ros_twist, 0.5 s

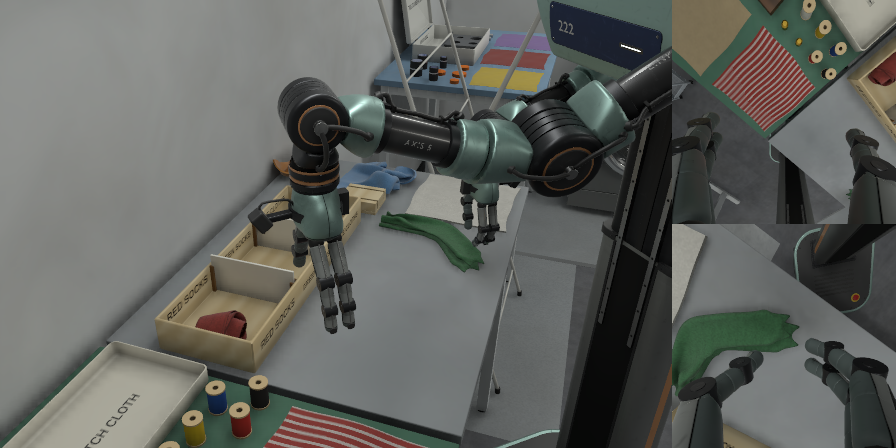R 131 -250 94, -1 -9 -100, 11 99 -9, 43, tips 0 -30 146, 12 30 147, -12 30 147. L 615 100 311, 0 0 -100, 0 -100 0, 126, tips 0 75 145, 12 -74 147, -12 -74 147. Base. Camera 850 754 800, -32 -81 -50, -93 38 -1

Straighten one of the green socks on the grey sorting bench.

right_twist: {linear: {x: -0.001, y: -0.003, z: -0.001}, angular: {x: 0.00, y: 0.00, z: 0.00}}
right_gripper: {position: 0.043}
right_thumb: {thumb_x: 0.000, thumb_y: 0.000, thumb_z: 0.000}
right_index: {index_x: 0.000, index_y: 0.000, index_z: 0.000}
right_middle: {middle_x: 0.000, middle_y: 0.000, middle_z: 0.000}
left_twist: {linear: {x: -0.002, y: -0.003, z: 0.001}, angular: {x: 0.00, y: 0.00, z: 0.00}}
left_gripper: {position: 0.126}
left_thumb: {thumb_x: 0.000, thumb_y: 0.000, thumb_z: 0.000}
left_index: {index_x: 0.000, index_y: 0.000, index_z: 0.000}
left_middle: {middle_x: 0.000, middle_y: 0.000, middle_z: 0.000}
cmd_vel: {linear: {x: -0.001, y: -0.001}, angular: {z: 0.000}}
